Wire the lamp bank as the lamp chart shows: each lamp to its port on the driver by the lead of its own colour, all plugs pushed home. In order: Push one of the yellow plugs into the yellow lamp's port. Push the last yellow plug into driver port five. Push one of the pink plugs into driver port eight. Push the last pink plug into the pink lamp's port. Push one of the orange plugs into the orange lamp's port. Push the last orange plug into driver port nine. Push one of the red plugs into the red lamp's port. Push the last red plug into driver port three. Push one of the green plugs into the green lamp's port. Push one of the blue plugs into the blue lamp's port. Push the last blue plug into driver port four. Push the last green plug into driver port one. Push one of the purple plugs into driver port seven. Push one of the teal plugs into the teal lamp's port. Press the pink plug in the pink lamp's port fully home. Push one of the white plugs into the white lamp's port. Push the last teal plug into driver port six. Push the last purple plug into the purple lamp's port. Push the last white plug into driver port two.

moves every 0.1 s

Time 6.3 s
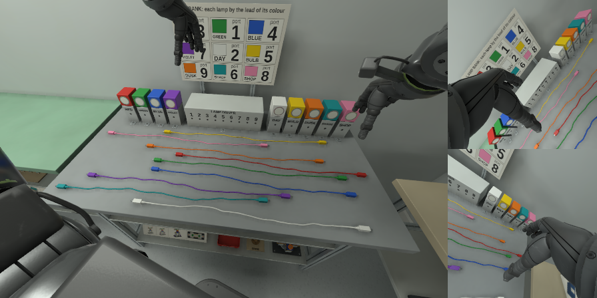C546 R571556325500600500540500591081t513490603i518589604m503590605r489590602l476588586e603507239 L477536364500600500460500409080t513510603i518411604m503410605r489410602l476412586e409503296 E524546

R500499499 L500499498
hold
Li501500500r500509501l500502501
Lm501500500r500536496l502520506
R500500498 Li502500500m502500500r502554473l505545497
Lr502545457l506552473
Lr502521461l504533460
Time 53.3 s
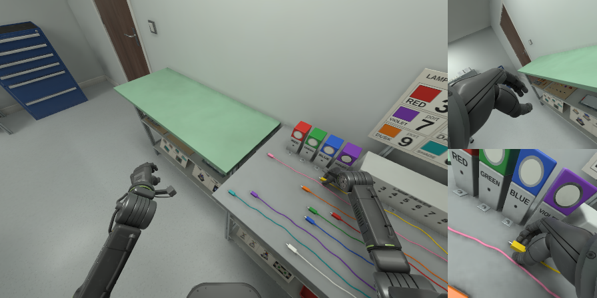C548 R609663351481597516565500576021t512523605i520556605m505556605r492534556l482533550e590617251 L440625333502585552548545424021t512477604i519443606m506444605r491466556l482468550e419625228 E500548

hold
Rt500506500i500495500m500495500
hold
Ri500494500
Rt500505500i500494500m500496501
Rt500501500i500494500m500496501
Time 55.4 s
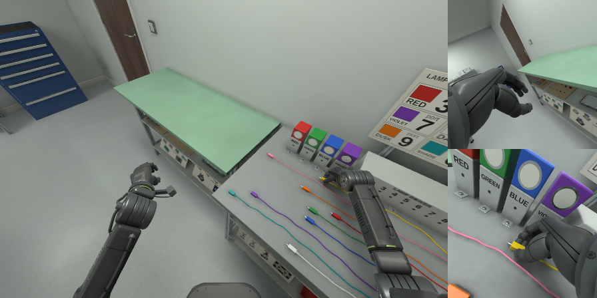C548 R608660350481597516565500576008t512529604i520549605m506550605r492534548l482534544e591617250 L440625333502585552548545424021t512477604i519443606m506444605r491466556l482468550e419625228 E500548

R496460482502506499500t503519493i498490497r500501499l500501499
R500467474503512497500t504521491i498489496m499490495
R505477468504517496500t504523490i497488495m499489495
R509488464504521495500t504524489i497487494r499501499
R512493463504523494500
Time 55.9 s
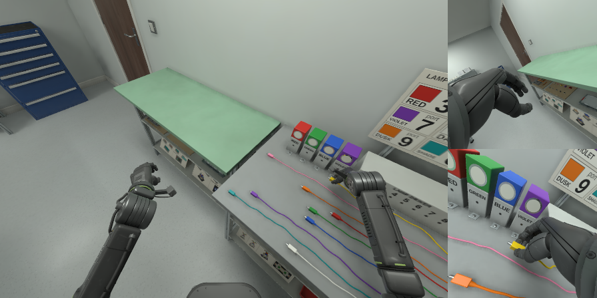C548 R609648340488597523577495563007t512530604i519549605m506550605r492535547l482535543e590619240 L440625333502585552548545424021t512477604i519443606m506444605r491466556l482468550e419625228 E500548

R514497463504524494500i498487495
R517498463503524494500
R519499464503524495500
R521499465502524495500e484506484
R523500467502525495500e486506489
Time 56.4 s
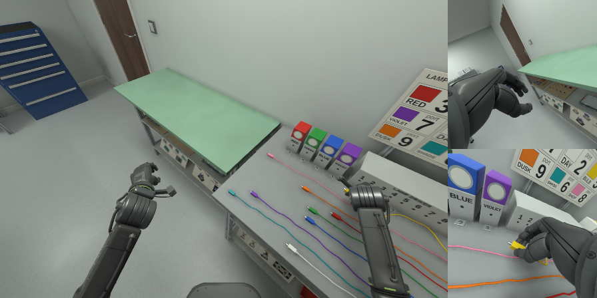C548 R616647326504596529593486534007t513530604i519550605m506550605r491536547l482535543e582623231 L440625333503585552548545424021t512477604i519443606m506444605r491466556l482468550e419625228 E500548

R525500468501525496500e480508495
R526500470501525497500m498488494e469512504
R526500471500525498500e463513513
R526500473500525499500e470510517
R526501475500525500500e479507519
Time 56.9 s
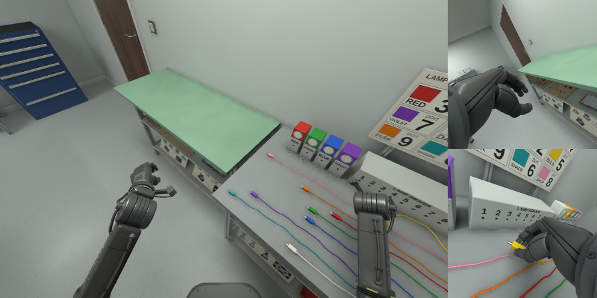C548 R628647314517595527598482500007t513530604i519550606m505550605r491536547l482535543e571627232 L440625333502585552548545424021t512477604i519443606m506444605r491466556l482468550e419625228 E500548

R527500478500525501500e478505528
R526501480500525503500e473504538
R525501484501525504500e471501547
R524501487501525505500e475497552
R523502491502524506500e482493555
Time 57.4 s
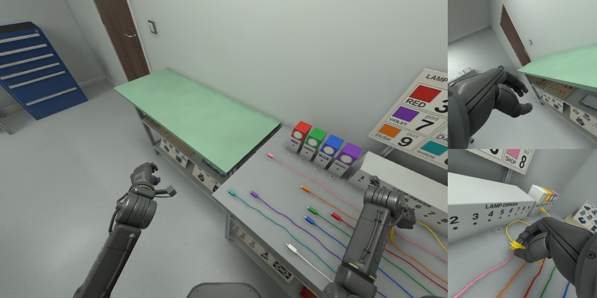C548 R639647306521595521593487466007t513530604i519550606m505550605r491536547l482535543e562628247 L440625333502585552548545424021t512477604i519443606m506444605r491466556l482468550e419625228 E500548

R522502494503524506500e489488556
R521502497503523507500e495484554
R520502499503522507500t502523490e500481551
R516502500503518506500e504482542
R512501500503514504500e504485531
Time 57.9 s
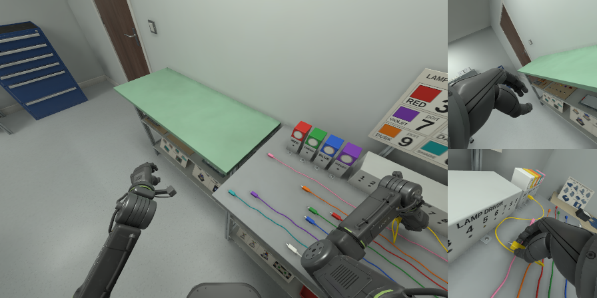C548 R648648305519596519579497438007t513530604i519550606m505550605r491536547l482535543e560622267 L440625333503585552548545424021t512477604i519443606m506444605r491466556l482468550e419625228 E500548

R507500500502509503500
hold
Rt501516494i499489496m500492496
hold
Ri499490496
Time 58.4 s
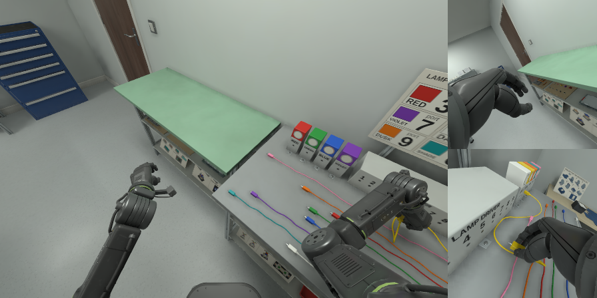C548 R650648305517596520574500432008t512529604i520550606m505550605r491536547l482535543e561620272 L440625333503585552548545424021t512477604i519443606m506444605r491466556l482468550e419625228 E500548

hold
hold
hold
hold
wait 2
R507504505499501500500e504494510
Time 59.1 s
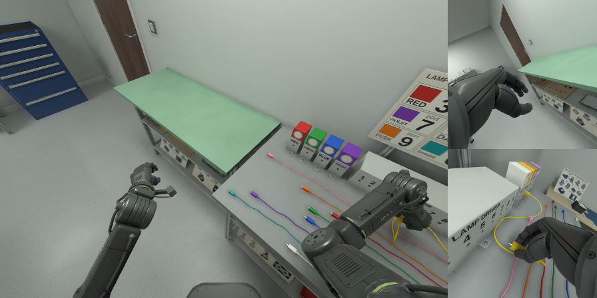C548 R650648305518597520574500432008t512529604i520549605m505550605r491536547l482535543e561620272 L440625333503585552548545424021t512477604i519443606m506444605r491466556l482468550e419625228 E500548

R514508512499503500500e509487519
R519510518e515481526
R520510520500503500500t503520492i498490496e517478525
R519506519t503522491i498489496m500490496e518480520
R515503516t503525489i497488495m500489494
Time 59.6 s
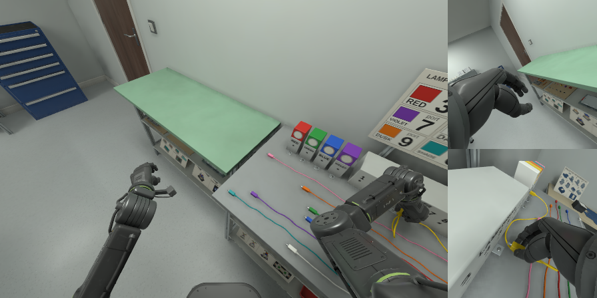C548 R657652312518597518571500430008t512529604i521549605m506550605r491536547l482535543e566613280 L440625333503585552548545424021t512477604i519443606m506444605r491466556l482468550e419625228 E500548

R511500512
R508499508
R505499505t502517494i499491497m498493497
R504499504
R502499503
